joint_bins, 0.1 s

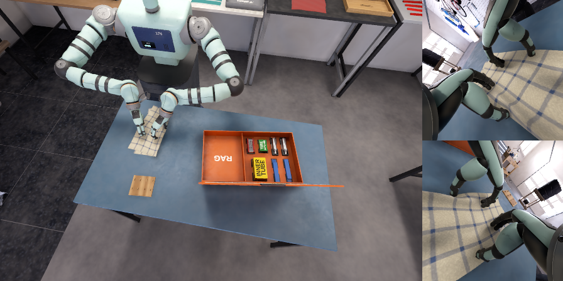R joints 78 39 -81 113 57 -83 103, 473 -6 15, 3 1 -100, 93 37 3, 58, tips 13 4 104, 18 75 105, 3 75 105. L joints 65 54 -69 118 57 -72 77, 479 86 15, 2 -1 -100, -87 50 -3, 58, tips 13 -4 104, 17 -74 105, 4 -74 105. Torso joints 214. Base. Camera 967 409 879, -49 -6 -87, -16 99 2

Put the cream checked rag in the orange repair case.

128 128 128 128 128 128 128 177 128 130 128 128 125 128 128 126 128 128 128 128 128 127 129 128 178 128 126 128 128 130 128 128 130 128 128 128 128 128
